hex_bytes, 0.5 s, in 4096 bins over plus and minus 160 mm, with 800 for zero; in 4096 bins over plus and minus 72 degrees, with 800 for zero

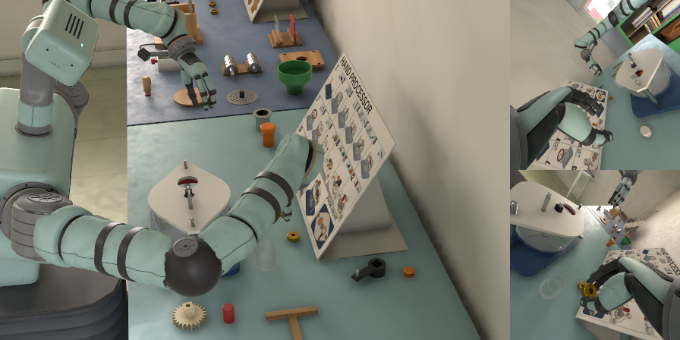R 21 937 1292, 1 100 0, -14 0 99, 20, tips 13 20 104, 20 53 106, 5 53 105. L -155 876 1626, 16 97 -20, -59 25 76, 40, tips 13 -13 105, 20 -66 106, 5 -66 106. Base. Camera 1082, -2 55 84, 100 4 0

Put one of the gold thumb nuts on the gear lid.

E1B87C5447F9805773EEE8008008008008008008008008008008008008008008007F5800800800800800800800800800800800800
